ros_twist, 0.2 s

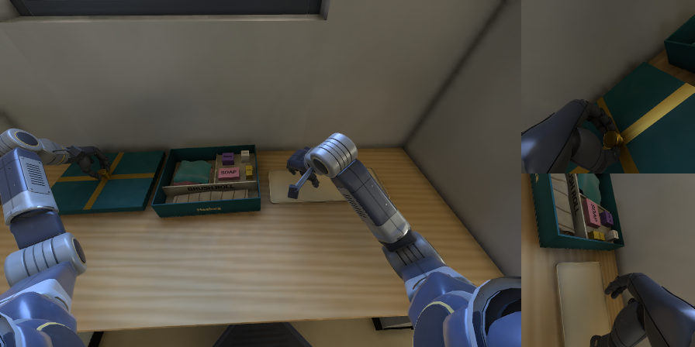R 512 -165 948, 18 -39 -90, 81 58 -9, 70, tips 15 5 124, 24 89 125, 7 90 125, -10 40 66, -21 39 60. L 608 531 908, 0 -1 -100, -100 6 0, 22, tips 15 -27 124, 24 -64 125, 6 -64 125, -10 -41 57, -22 -41 51. Base. Camera 113 -3 1415, 67 -4 -74, -5 -100 0

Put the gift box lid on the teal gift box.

right_twist: {linear: {x: 0.000, y: 0.000, z: 0.000}, angular: {x: 0.00, y: 0.00, z: 0.00}}
right_gripper: {position: 0.070}
right_thumb: {thumb_x: 0.000, thumb_y: 0.000, thumb_z: 0.000}
right_index: {index_x: 0.000, index_y: 0.000, index_z: 0.000}
right_middle: {middle_x: 0.000, middle_y: 0.000, middle_z: 0.000}
right_ring: {ring_x: 0.000, ring_y: 0.000, ring_z: 0.000}
right_little: {little_x: 0.000, little_y: 0.000, little_z: 0.000}
left_twist: {linear: {x: -0.001, y: 0.000, z: 0.050}, angular: {x: 0.00, y: 0.00, z: 0.00}}
left_gripper: {position: 0.007}
left_thumb: {thumb_x: 0.000, thumb_y: 0.000, thumb_z: 0.000}
left_index: {index_x: 0.000, index_y: 0.000, index_z: 0.000}
left_middle: {middle_x: 0.000, middle_y: 0.000, middle_z: 0.000}
left_ring: {ring_x: 0.002, ring_y: -0.008, ring_z: -0.006}
left_little: {little_x: 0.000, little_y: 0.000, little_z: 0.000}
cmd_vel: {linear: {x: 0.000, y: 0.000}, angular: {z: 0.00}}
